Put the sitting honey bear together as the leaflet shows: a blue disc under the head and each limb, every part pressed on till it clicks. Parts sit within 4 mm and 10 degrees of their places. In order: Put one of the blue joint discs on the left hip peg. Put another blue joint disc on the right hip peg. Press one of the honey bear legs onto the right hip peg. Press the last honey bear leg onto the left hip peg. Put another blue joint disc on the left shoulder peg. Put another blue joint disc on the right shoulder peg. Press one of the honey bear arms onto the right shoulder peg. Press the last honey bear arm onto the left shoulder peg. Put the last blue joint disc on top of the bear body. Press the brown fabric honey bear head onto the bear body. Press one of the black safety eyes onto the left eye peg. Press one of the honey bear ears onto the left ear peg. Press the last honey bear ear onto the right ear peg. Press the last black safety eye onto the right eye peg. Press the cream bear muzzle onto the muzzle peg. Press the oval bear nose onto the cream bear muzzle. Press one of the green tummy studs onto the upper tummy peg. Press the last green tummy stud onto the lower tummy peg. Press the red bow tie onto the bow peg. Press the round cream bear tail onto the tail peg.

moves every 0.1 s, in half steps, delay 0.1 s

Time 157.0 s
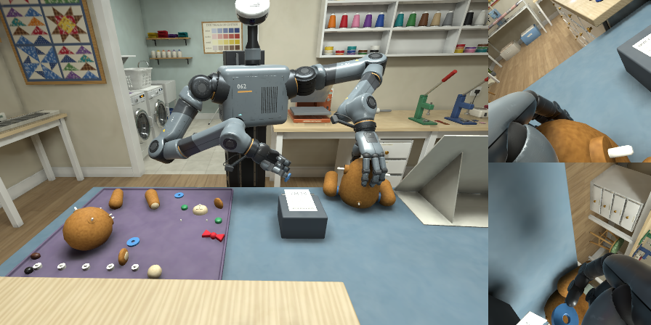C525 R538592420575529441544545578013t517525608i526565610m506545564r486543557e420589470 L592592421497600502494498600095t511511622i528402625m506397625r483403621e637516519

R615502534457462489500e566510454
R609504526460464490500e568502450
R588504511469472492500e557496456
R562506499480482496500e545494467
R533506496492490499500
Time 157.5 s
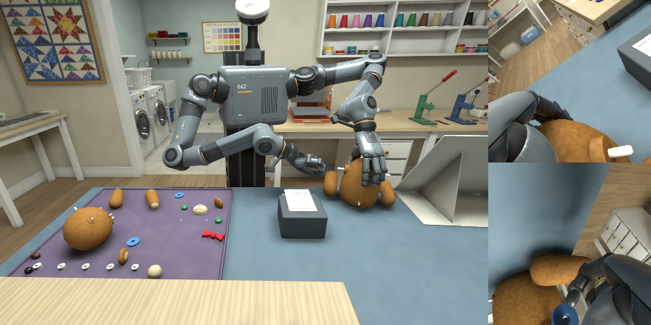C525 R568590430593502463525570567013t517525608i526565610m506545564r486543557e437591458 L592592421497600502494498600095t511511622i528402625m506397625r483403621e637516519

hold
R502504493
hold
hold
R500504494
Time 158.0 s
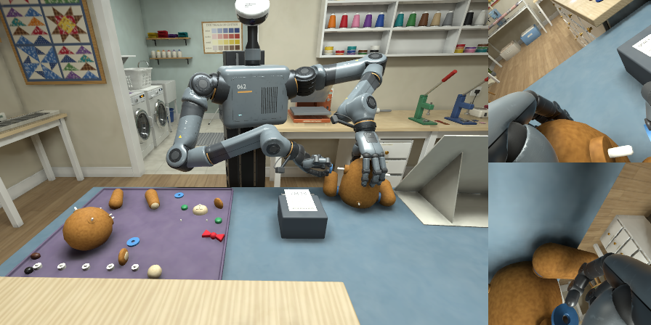C525 R572590430594500467522573565013t517525608i526565610m506545564r486543557e441590455 L592592421497600502494498600095t511511622i528402625m506397625r483403621e637516519

hold
R500506494
hold
R500504494
hold
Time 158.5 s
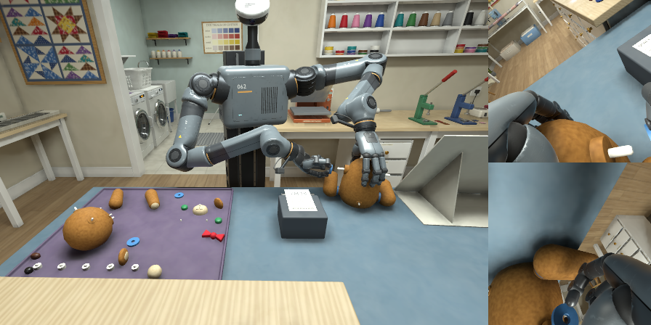C525 R572591430594500467522573565013t517525608i526565610m506545564r486543557e440590455 L592592421497600502494498600095t511511622i528402625m506397625r483403621e637516519

hold
hold
R503502495500502500500
R505500496
hold
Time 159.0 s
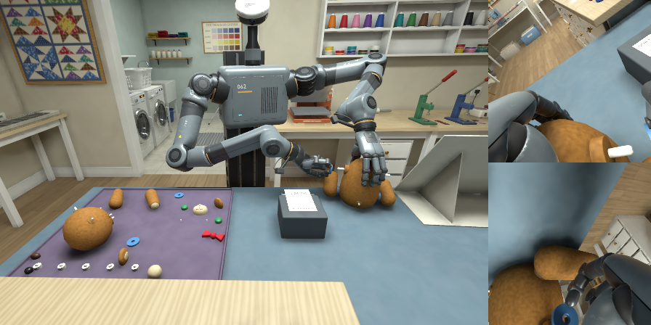C525 R572591429594500467523573565013t517525608i526565610m506545564r486543557e441591455 L592592421497600502494498600095t511511622i528402625m506397625r483403621e637516519

R505502496499500498500
hold
R503502495502502499500
hold
R503502495
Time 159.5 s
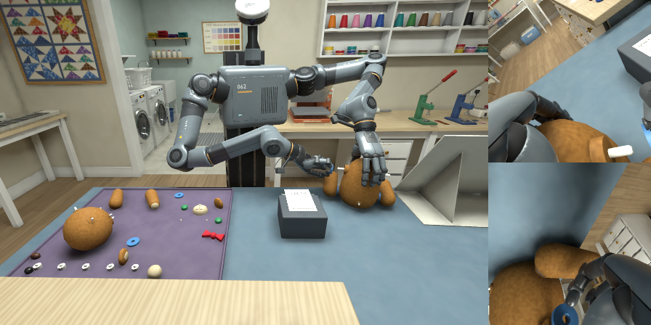C525 R573590429594499466524573564013t517525608i526565610m506545564r486543557e441591456 L592592421497600502494498600095t511511622i528402625m506397625r483403621e637516519

R505502496499502498500
hold
hold
R503500495
R503500495502502499500
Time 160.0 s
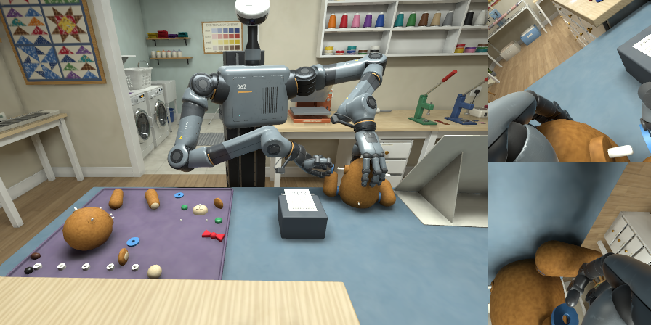C525 R573590429594498465526573564013t517525608i526565610m506545564r486543557e441592456 L592592421497600502494498600095t511511622i528402625m506397625r483403621e637516519

R503502495
R503502495
R503502495500502500500
R503502495
R505502496
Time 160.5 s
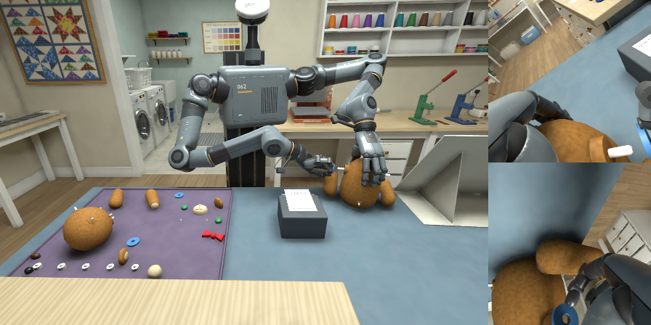C525 R574590429593497463527573563013t517525608i526565610m506545564r486543557e442592457 L592592421497600502494498600095t511511622i528402625m506397625r483403621e637516519

R505502496499500498500
hold
R503502495502502499500
hold
R506502495
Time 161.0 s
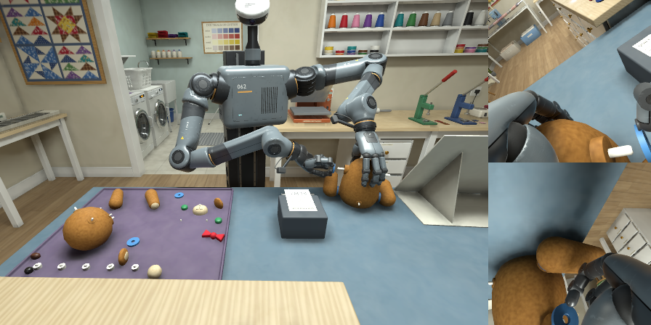C525 R574590429593496463528572563013t517525608i526565610m506545564r486543557e443593457 L592592421497600502494498600095t511511622i528402625m506397625r483403621e637516519

R509502495
R509502498500500500500
R506502498
R506504498
R507504496
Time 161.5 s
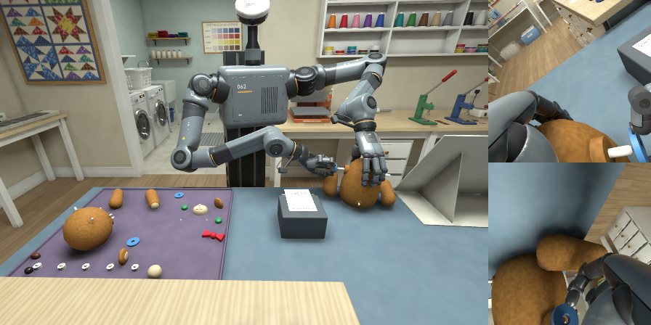C525 R576589429593496462529572563013t517525608i526565610m506545564r486543557e444593457 L592592421497600502494498600095t511511622i528402625m506397625r483403621e637516519

R507502496
hold
R506502495
R508502494
R509502492
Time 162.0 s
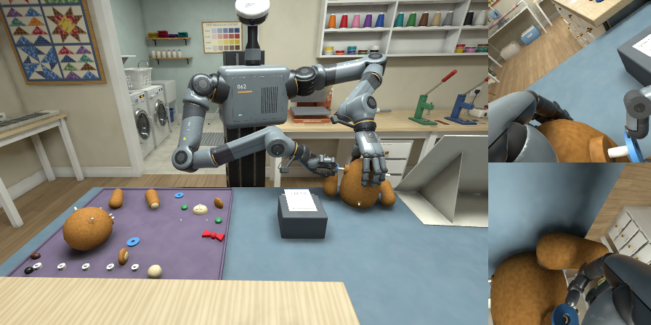C525 R577590429593496462529572563013t517525608i526565610m506545564r486543557e445593457 L592592421497600502494498600095t511511622i528402625m506397625r483403621e637516519

R509504492
R509502492
R512502492
R512504492
R512504492
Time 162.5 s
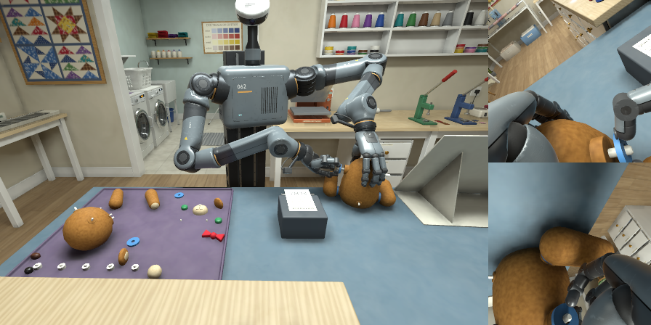C525 R580589428593496462529572563013t517525608i526565610m506545564r486543557e447593456 L592592421497600502494498600095t511511622i528402625m506397625r483403621e637516519

R509502492e510504505
R508502494e508504506
R506502495t503511496m500500499e506500500
R506502495
R506502495
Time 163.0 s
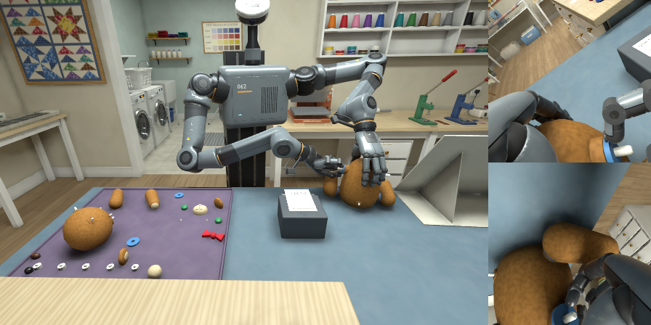C525 R582590427593496462529572563013t517525608i526565610m506545564r486543557e450593456 L592592421497600502494498600095t511511622i528402625m506397625r483403621e637516519

R505502493
R502502496 L502500496500500500500
hold
hold
R500502500
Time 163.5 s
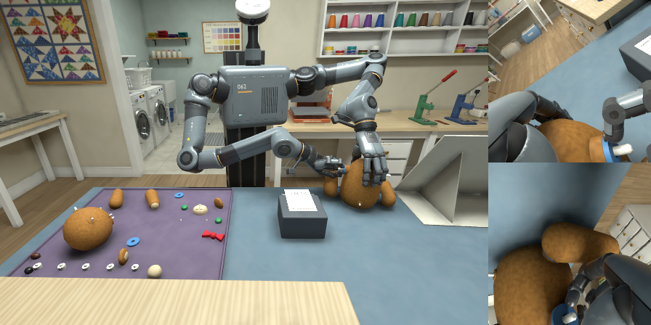C525 R582590427592496462529572563013t518525609i526564609m506545563r486543557e450593456 L593592420497600502493498600095t511510622i528401625m506397624r483402621e637516519

Lt507442498i498531501m500519500r500507501
hold
Ri499489494
Rt501506498i499495498
Rt500499500i500500501
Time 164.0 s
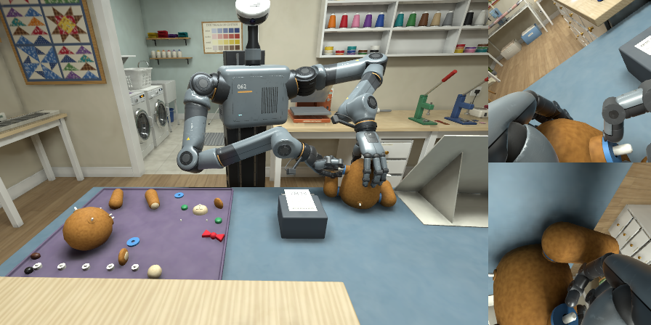C525 R582590427592496462529572563013t518525609i526564609m506545563r486543557e450593456 L593592420497600502493498600095t511510622i528400625m506396624r483402621e637516519

Ri500501500
Rt500498500i500502500
Rt500497500i500503500
Rt500496500i500504500 Lt505443498i498532501
Rt500494500i501509500m500499505r500499504
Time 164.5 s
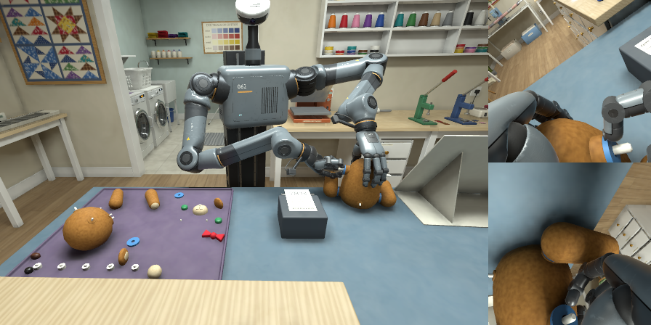C525 R582590427593496462529572563016t517523609i526566610m506545563r486543557e450593456 L593592420497600502493498600095t512509622i528400625m506396624r483402621e637516519

Rt500496499i501507499m500500506r500499505
Rt500498499m500501507r500499505
Rt500500499m500500506r500499505
Rm500499505r500499505
Rm500499504r500499504
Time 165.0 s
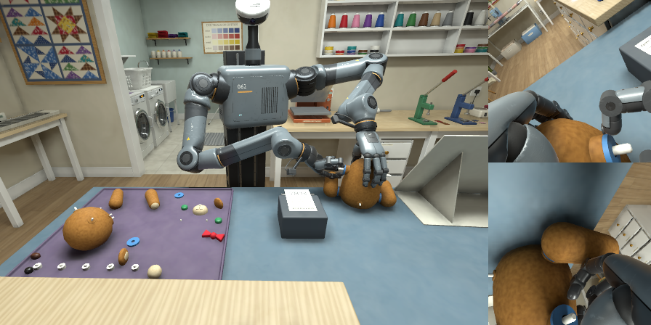C525 R582590427593496462529572563025t517518608i526574609m506545571r487541562e450593456 L593592420497600502493498600095t511509622i528400625m506396624r483401621e637516519

R484500506
R458502515
R428498514506506500500
R403486509515514503500e424504543
R393480488529522507500e428500545 L499494498498508501500
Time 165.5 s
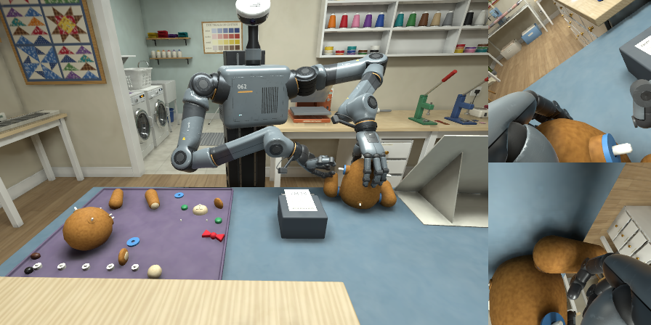C525 R573590429592497460530571563025t517518608i526574609m506544575r487540566e442593459 L593592420497600502493498600095t511509622i528400625m506396624r483401621e637516519

R395478460540532510500e442496534 L500484500498520501500
R401480442546538511500e457492521 L501480502497538500500
R402484437549540511500e463488513 L501486504496554501500
R400486438549538511500e468486509 L501492504496562501500t505444499i497533502m500521501
R396488439549540511500e470486505 L501494504497566500500
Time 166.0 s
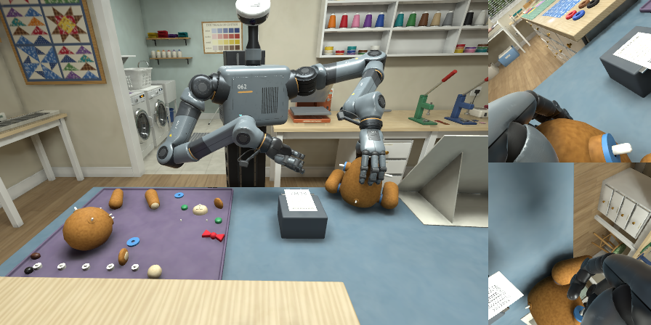C525 R544585418576523439545549575025t517518608i526574609m506544575r487540566e426592467 L593590421496600502520499598095t511509622i528400625m506396624r483401621e636513522

R392492450550540513500e468486509 L501494502499566498500
R388494461550540513500e466484513 L501494502500566500500
R384498475549540511500e464484520 L501494502500566500500
R383502489547540512500e462486527 L500494503500568500500
R381504502546538511500e462486535 L501494502500568500500
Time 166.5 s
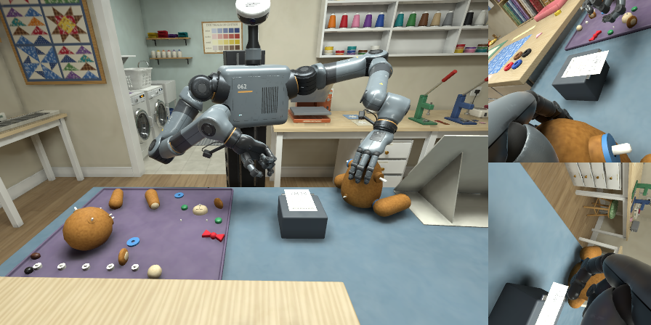C525 R513585407548560435569520570025t517518608i526574609m506544575r487540566e417588471 L594589421496600502574501567095t511509622i528400625m506395625r483401621e636513517

R383506513545536509500e464486544 L501496502502566499500
R383510523543534511500e465486551 L501496502502566499500
R384514530542532512500e468486556 L503496500502568499500
R388518538540532510500e474488562 L504496499500568497500
R389522542539532509500e476488565 L503496500500566497500
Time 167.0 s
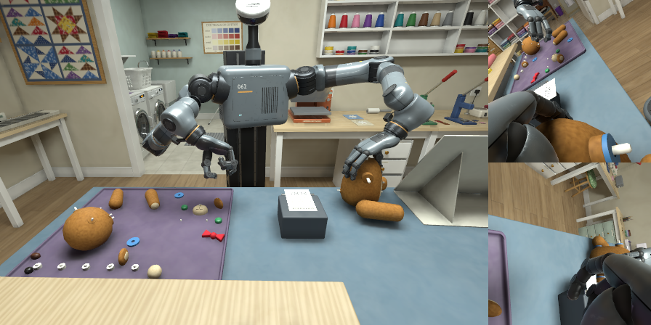C525 R480588412522586454588503548025t517518608i526574609m506544575r487540566e407584485 L594589421498600504600502509095t511509622i528400625m506395625r483401621e635518502

R393526547537530510500e480488567 L502496499502566499500
R394532548537530510500 L503496497502568499500
R400542549539530509500e479476565 L503496497500568497500
R408552546539530509500e471458561 L503496497500566497500
R430556535531524508500e479466547 L503496497500566497500
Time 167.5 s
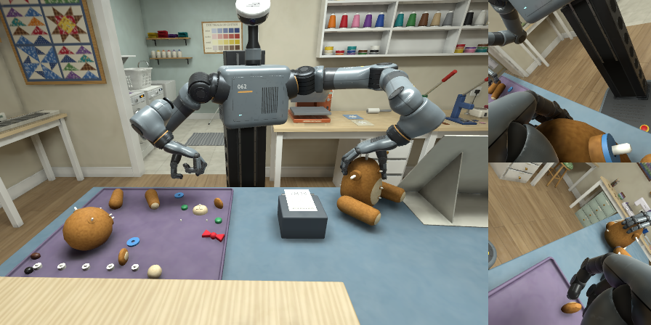C525 R451597426505598483598498521025t517518608i526574609m506544575r487540566e402580504 L595589421500600504585502447095t511509622i528400625m506395625r483401621e630524487

R457554521520516504500 L502498496500566497500t505445499i497534501r501508501
R479536510511508504500 L502500496500566497500
R494516505 L502500496499566498500e479494466
L500504497499554498500e481478474
L500510500500536497500e483480477
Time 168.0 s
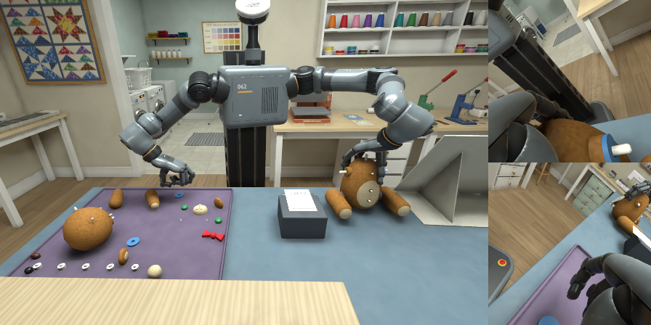C525 R440608432500600500600500508025t517518608i526574609m506544575r487540566e400575511 L596590419502600503543501410095t510509622i528400625m506395625r483401621e624525476

L500510500500520497500e488484486
hold
hold
hold
hold
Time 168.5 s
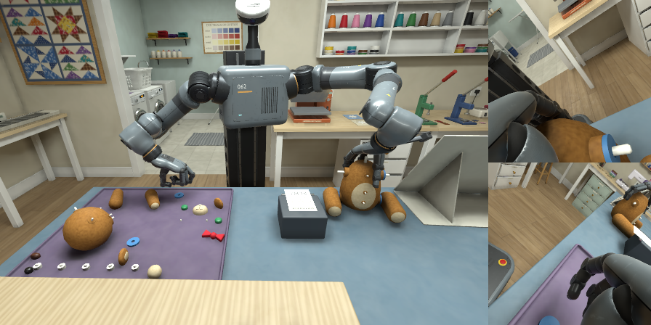C525 R440608432500600500600500508025t517518608i526574609m506544575r487540566e400576511 L596592419504600502520501402095t510509622i528400625m506395625r483401621e621522473

hold
R500496503
R500494506
hold
hold
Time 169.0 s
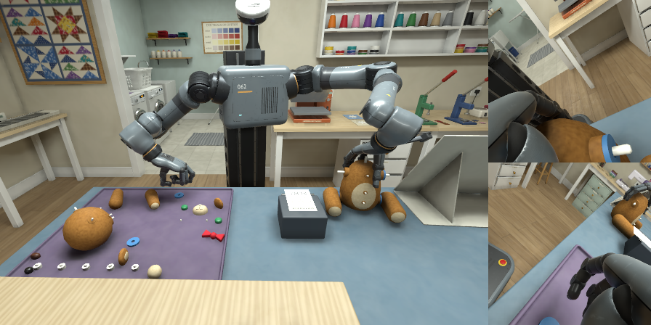C525 R440607433500600500600500508025t517518608i526574609m506544575r487540566e400575511 L596592419504600502520501402095t510509622i528400625m506395625r483401621e621522473

hold
R505520496t500498500i500503500
R508538494
R506544495t500498500
R503542497
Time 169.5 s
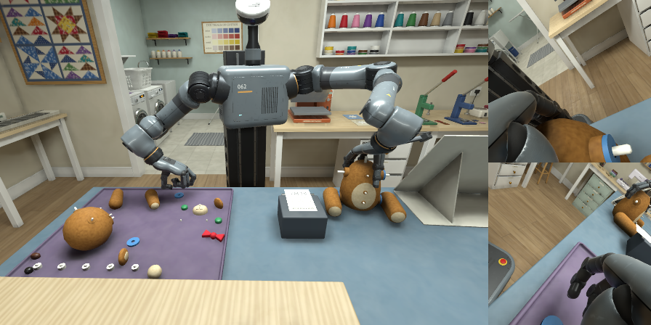C525 R441611432500600500600500508027t517517608i527576609m506544575r487540566e400576511 L596592419504600502521501402095t510509622i528400625m506395625r483401621e621522473

R500532500
R500520500
hold
R498504501500502500500 Lt506446499i497534501m500521500r501508501
hold
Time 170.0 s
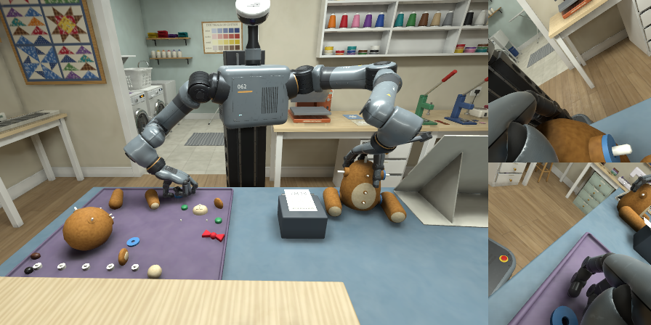C525 R442618432500600500600500508028t517516608i527577608m506544575r487540566e401577512 L596592419504600502521501402095t510509622i528400625m506395625r483401621e621522473

hold
Rt500503500i500498501 L500500500
R500502500t500505500i499496501
hold
Rt500504500i499495500
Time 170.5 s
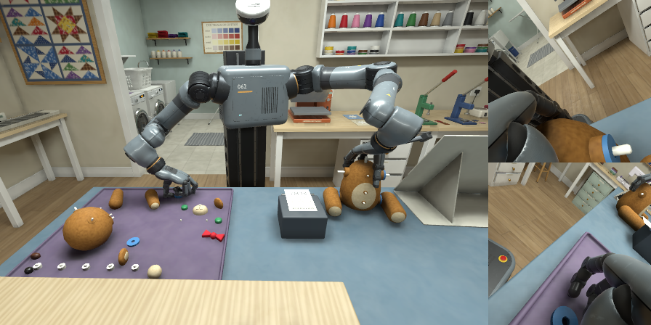C525 R442618432500600500600500507025t517518607i527576609m506544575r487540566e401577512 L596592419504600502521501402095t510509622i528400625m506395625r483401621e621522473

Ri499495500
R497500500t500502500
Rt500502500i499496500
Rt500502500i499496500
R501502502t500503500i500496500
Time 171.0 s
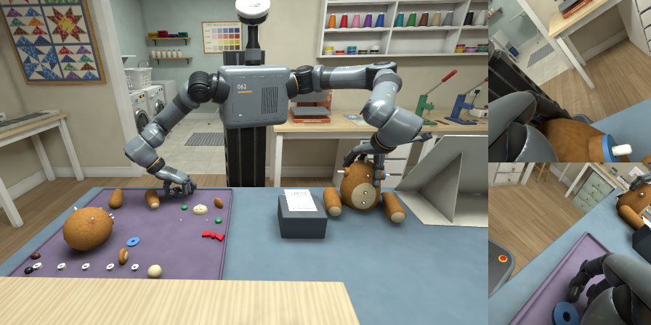C525 R442618432500600500600500507017t517523607i526569609m506544575r487540566e401577512 L596592419504600502521501402095t510509622i528400625m506395625r483401621e621522473

Rt500503500i500496500
Rt500501500i500499500
Rt501502499i500498499m500500498r500500499 Lt507446500i497535501r501508501
Rt501503499i500496499m500500497r500500498
R500500500t501503499r500500497
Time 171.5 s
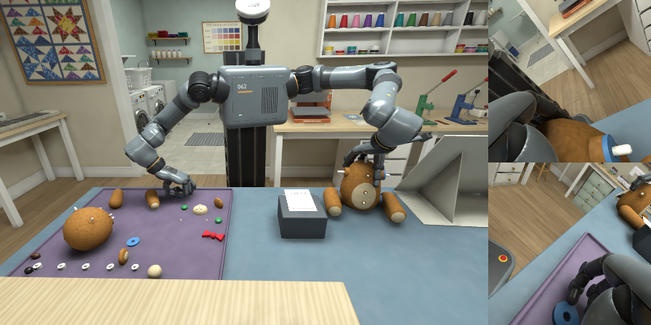C525 R442618432500600500600500507014t517524607i526566608m506544574r487540566e401577512 L596592419504600502521501402095t510509622i528400625m506395625r483401621e621522473

Rm500500498
R500502500
hold
hold
hold
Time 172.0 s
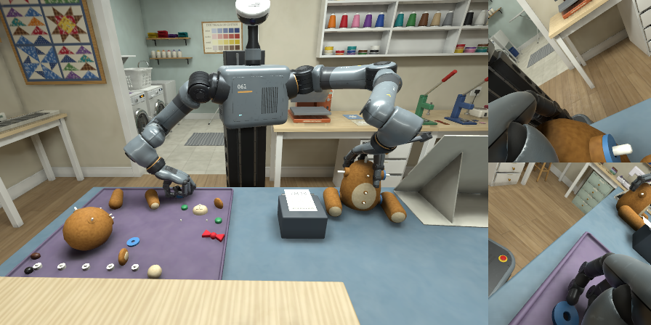C525 R442618432500600500600500507013t517525607i526566609m506544571r487540563e401577512 L596592419504600502521501402095t511509622i528400625m506396625r483401621e621522473

hold
hold
Rm500500499r500501499
hold
hold
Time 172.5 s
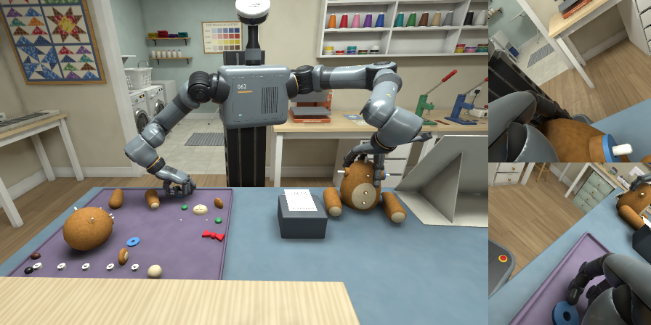C525 R442618432500600500600500507013t517525607i526566609m506544571r487540563e401577512 L596592419504600502521501402095t511509622i528400625m506396625r483401621e621522473

R502472499499498498500
R510442497496494498500
R535426486485484497500t500503499i500494498
R563422473474474494500
R585432464467470492500t500505499i499493497m500500498r500500499
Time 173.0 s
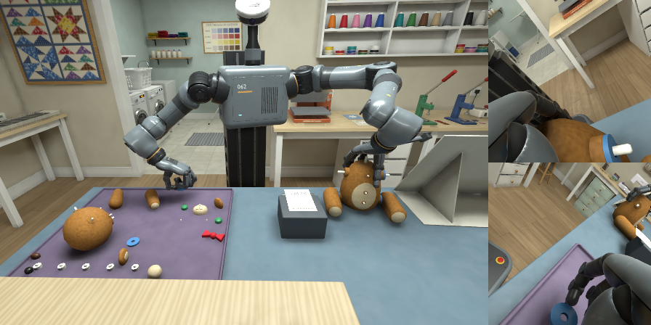C525 R445608430501600494599499514012t518526607i526565609m506544570r487541562e400577509 L596592419504600502521501402095t511509622i528400625m506396625r483401621e621522473

R598446458464468491500
R604458456465466490500t501507498i500492497m500500498r500500498
R607466456465466490500
R608472458464466491500t501509497i499491496m500500498r500501498
R611476461463466490500
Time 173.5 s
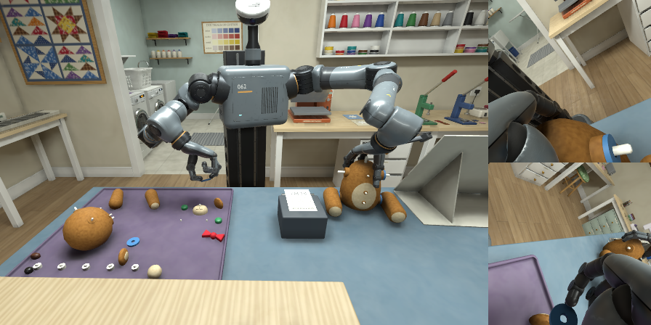C525 R469594419513594468591501540012t517526608i526565609m506544568r487541561e402579490 L596592419504600502521501402095t511509622i528400625m506396625r483401621e621522473

R615480465461464488500t502510496i499489495m500500498r500501498e539516428
R616482470458464488500e545518433 Lt505447500r502508501
R617486477458462488500t502512495i499488494m500501498r500500498e548516439
R619488483456458488500
R617492493453456488500
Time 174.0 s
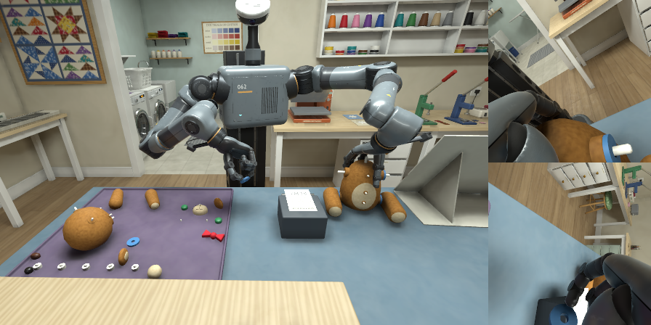C525 R504587407538573444571515569012t516526608i526565609m506544565r487542558e412582469 L596592419504600502521502402095t511509622i528400625m506396625r483401621e621522473

R612496502451456486500
R605498516451454486500
R597502525451454486500e541514481
R591504536450454487500e537514487
R584508544451456489500e532510488
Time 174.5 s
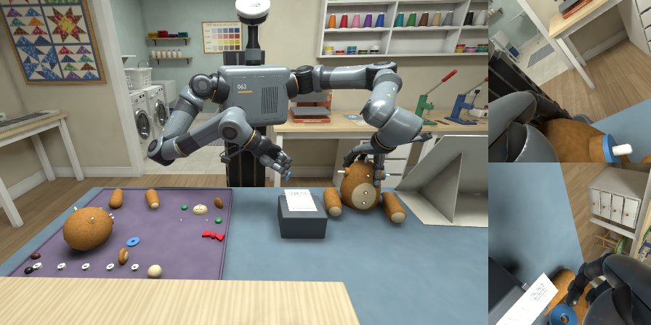C525 R535585408570540441542544580013t516526608i526565609m506545564r487542557e424585458 L596592419504600502521502402095t511509622i528400625m506396625r483401621e621522473

R582512551453454488500e528508490
R578514555453454488500e529506488
R578518552453456488500
R576520546456458488500
R567520530467468492500
